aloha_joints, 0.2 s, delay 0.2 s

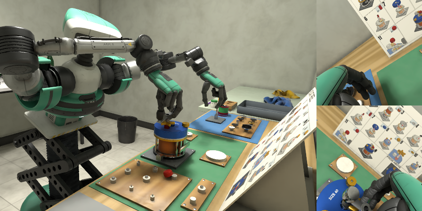R joints 145 38 -102 104 88 -74 63, 589 -61 149, -6 3 -100, 99 11 -6, 13, tips 16 32 124, 25 60 126, 6 60 125, -10 43 56, -22 42 51. L joints 139 58 -101 103 77 -74 53, 637 235 131, 0 0 -100, -100 -9 0, 29, tips 15 -24 124, 24 -69 125, 6 -69 125, -10 -40 66, -22 -40 59. Torso joints 69. Base. Camera 923 -683 356, -49 83 -25, 85 52 5
[2.432, 1.005, -1.761, 1.806, 1.350, -1.300, 0.918, 0.30, 0.015, -0.024, 0.124, 0.024, -0.069, 0.125, 0.006, -0.069, 0.125, -0.010, -0.040, 0.066, -0.022, -0.040, 0.059, 2.526, 0.658, -1.772, 1.820, 1.531, -1.286, 1.092, 0.14, 0.016, 0.032, 0.124, 0.025, 0.060, 0.126, 0.006, 0.060, 0.125, -0.010, 0.043, 0.056, -0.022, 0.042, 0.051, 0.069, 0.000, 0.000, 0.000]

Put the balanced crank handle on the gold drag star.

[2.432, 1.006, -1.761, 1.807, 1.350, -1.300, 0.919, 0.31, 0.015, -0.024, 0.125, 0.024, -0.069, 0.125, 0.006, -0.069, 0.126, -0.010, -0.040, 0.066, -0.021, -0.039, 0.058, 2.524, 0.660, -1.772, 1.825, 1.527, -1.286, 1.096, 0.00, 0.019, 0.051, 0.117, 0.021, 0.043, 0.119, 0.006, 0.054, 0.123, -0.010, 0.043, 0.056, -0.021, 0.042, 0.051, 0.069, 0.000, 0.000, 0.000]
